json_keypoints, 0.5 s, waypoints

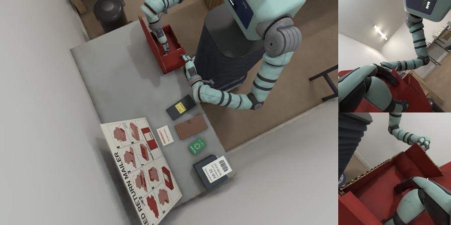R 450 -88 813, 1 3 -100, -1 100 3, 80, tips 13 -7 104, 18 85 105, 3 86 105. L 403 72 875, 0 -71 -70, 0 70 -71, 43, tips 13 -11 104, 17 -66 105, 3 -68 105. Base. Camera 660 413 1772, -8 -16 -98, -90 44 0
{"right": {"points": [449.0, -91.5, 933.4, 450.2, -138.2, 812.1, 449.6, -38.3, 814.8], "thumb": [12.8, -7.0, 103.6], "index": [17.6, 85.3, 105.3], "middle": [3.5, 85.7, 105.3]}, "left": {"points": [403.4, 157.4, 958.9, 403.1, 94.0, 852.3, 402.9, 49.7, 897.3], "thumb": [13.0, -11.5, 104.1], "index": [17.4, -66.5, 104.8], "middle": [3.1, -67.9, 104.8]}, "base": [0.0, 0.0, 0.000]}

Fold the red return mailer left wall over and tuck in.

{"right": {"points": [450.7, -88.8, 922.5, 450.6, -131.2, 802.5, 450.2, -46.3, 802.6], "thumb": [14.7, -2.6, 104.0], "index": [17.6, 85.3, 104.8], "middle": [2.6, 85.0, 107.2]}, "left": {"points": [403.8, 130.2, 948.7, 403.5, 73.3, 838.1, 403.7, 25.0, 882.3], "thumb": [13.1, -11.3, 104.1], "index": [17.3, -67.3, 104.9], "middle": [3.1, -70.9, 105.6]}, "base": [0.0, -0.1, 0.000]}
